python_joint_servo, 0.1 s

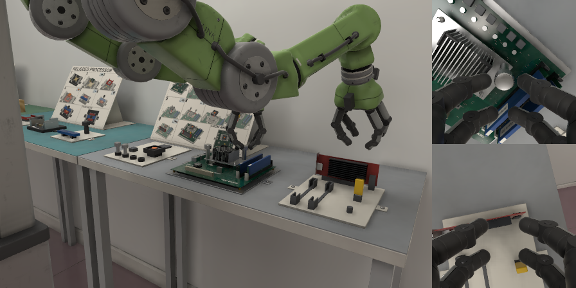R joints 18 -14 59 67 150 105 -130, 569 -337 1020, 42 -7 -90, -17 -99 0, 30, tips 18 -23 147, 18 23 147, -18 23 147, -18 -23 147. L joints -25 28 19 54 137 130 -73, 551 -41 960, -6 -4 -100, 61 -79 0, 25, tips 19 20 147, 18 -20 147, -18 -13 144, -18 12 144. Torso joints 838. Base. Camera -232 -488 1192, 79 56 -25, 58 -82 1
right.servo_j([0.307, -0.252, 1.038, 1.170, 2.621, 1.836, -2.276])
right.gripper.move(0.030)
right.move_thumb(0.018, -0.023, 0.147)
right.move_index(0.018, 0.023, 0.147)
right.move_middle(-0.018, 0.023, 0.147)
right.move_ring(-0.018, -0.023, 0.147)
left.servo_j([-0.441, 0.490, 0.340, 0.937, 2.389, 2.261, -1.275])
left.gripper.move(0.025)
left.move_thumb(0.019, 0.020, 0.147)
left.move_index(0.018, -0.020, 0.147)
left.move_middle(-0.018, -0.013, 0.144)
left.move_ring(-0.018, 0.012, 0.144)
torso.move(0.838)
base.move(0.000, 0.000, 0.000)

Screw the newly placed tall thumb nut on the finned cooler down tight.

right.move_thumb(0.018, -0.023, 0.146)
right.move_index(0.018, 0.024, 0.147)
right.move_middle(-0.018, 0.024, 0.147)
right.move_ring(-0.018, -0.024, 0.147)
left.servo_j([-0.442, 0.512, 0.275, 0.995, 2.419, 2.219, -0.723])
left.move_index(0.018, -0.021, 0.147)
left.move_middle(-0.018, -0.019, 0.145)
left.move_ring(-0.018, 0.020, 0.146)
